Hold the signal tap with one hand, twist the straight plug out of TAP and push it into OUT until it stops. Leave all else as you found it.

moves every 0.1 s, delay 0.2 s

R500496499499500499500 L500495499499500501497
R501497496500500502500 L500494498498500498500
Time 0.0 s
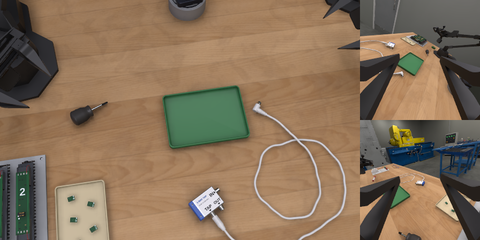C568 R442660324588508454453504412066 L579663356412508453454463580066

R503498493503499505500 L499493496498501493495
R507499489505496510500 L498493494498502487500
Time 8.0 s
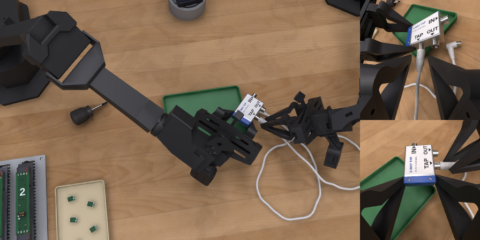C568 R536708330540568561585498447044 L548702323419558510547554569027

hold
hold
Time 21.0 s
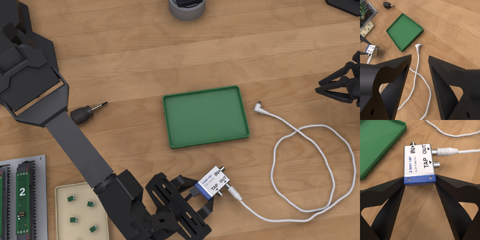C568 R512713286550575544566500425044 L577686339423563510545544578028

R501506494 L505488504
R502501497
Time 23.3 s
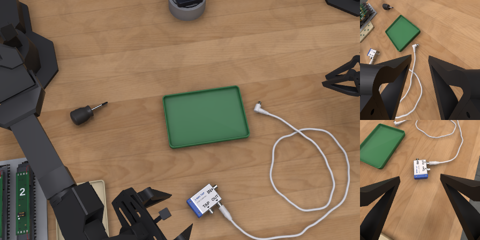C568 R501692276550576542563501422066 L579685341423563510545544578028

hold
hold
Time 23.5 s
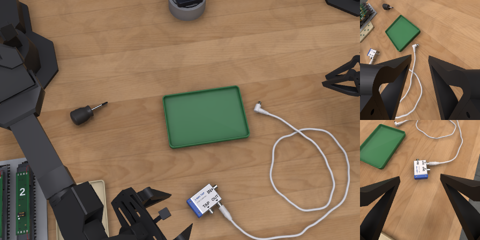C568 R501692276550576542563501422066 L579685341423563510545544578028

hold
hold
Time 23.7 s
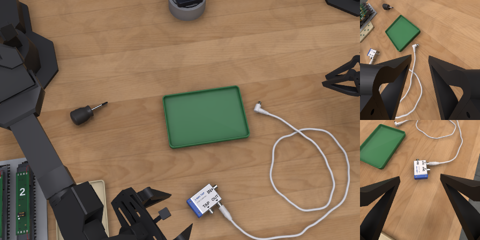C568 R501692276550576542563501422066 L579685341423563510545544578028

hold
hold
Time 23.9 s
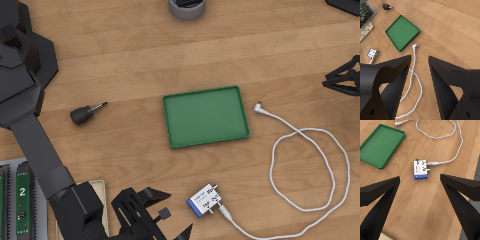C568 R501692276550576542563501422066 L579685341423563510545544578028

hold
hold
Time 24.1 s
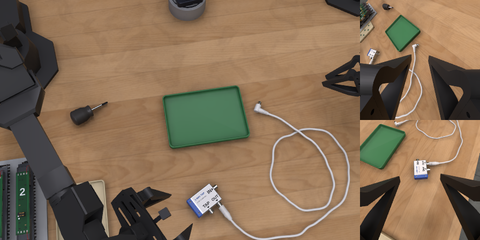C568 R501692276550576542563501422066 L579685341423563510545544578028

done
